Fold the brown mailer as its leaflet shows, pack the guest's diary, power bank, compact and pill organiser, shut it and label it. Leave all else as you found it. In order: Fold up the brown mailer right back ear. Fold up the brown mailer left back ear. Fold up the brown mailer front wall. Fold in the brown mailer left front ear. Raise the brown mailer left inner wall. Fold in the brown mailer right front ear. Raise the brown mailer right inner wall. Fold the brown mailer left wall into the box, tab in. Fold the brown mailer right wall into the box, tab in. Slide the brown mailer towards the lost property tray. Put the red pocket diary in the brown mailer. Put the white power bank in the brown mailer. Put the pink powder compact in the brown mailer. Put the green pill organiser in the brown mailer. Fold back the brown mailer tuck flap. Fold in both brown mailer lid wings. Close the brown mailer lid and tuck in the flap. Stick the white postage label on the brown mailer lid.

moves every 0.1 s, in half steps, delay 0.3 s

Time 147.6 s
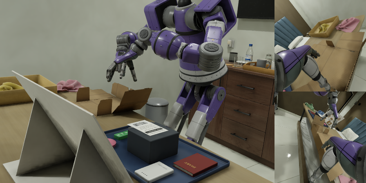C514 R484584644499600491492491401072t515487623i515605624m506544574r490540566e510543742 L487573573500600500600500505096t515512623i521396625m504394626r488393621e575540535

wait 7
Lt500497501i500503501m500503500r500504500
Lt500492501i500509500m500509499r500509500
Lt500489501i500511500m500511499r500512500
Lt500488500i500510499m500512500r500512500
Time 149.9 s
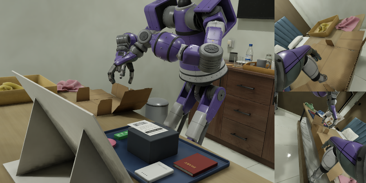C514 R484584644499600491492491401072t515487623i515605624m506544574r490540566e512546740 L487577573500600500600500505062t515491624i521414625m504412625r488412621e575541536

R498508501t500509502i500491502 L498576501500498500500e509524515
R489534501t500514502i500485502 L500570500
R482560500t501514500i500487500 L500562500
R480568500500498500500t500508501i500493501m500500499r500500499 L501550502
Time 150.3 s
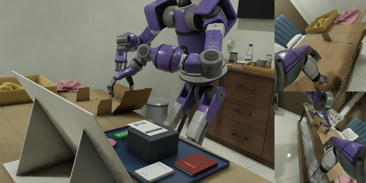C514 R484584644499600491492491401072t515488623i515605624m506544574r490540566e512546740 L487593573500600500600500506066t515494624i521413625m504412625r488412621e578547539

R475558498500500500500t500499500i499500500m501500500r500501500 L500538500
R452532487498508501500t500501500i500499499r500500501e492526473 L500522500
R430512473496516500500t500507500i500494500r501500500e481534460
R432502459494520501500t500519500i501483500m500500497r500500497e485540454 Li501497500
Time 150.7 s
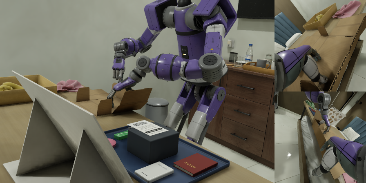C514 R481596644499600491492491401049t515503625i515590626m506544574r490540566e513549739 L486604573500600500600500507065t515494624i521414625m504413625r488412621e579551542

R451504448492524502500t500500499i500502499m499500500r499500500 Lm499499501
R474504439490528502500t498494498r500500501 Lt501498500i501496500
R494504435491528504500i499513498 Li501495500m499498501
R513498432491530504500i499509498
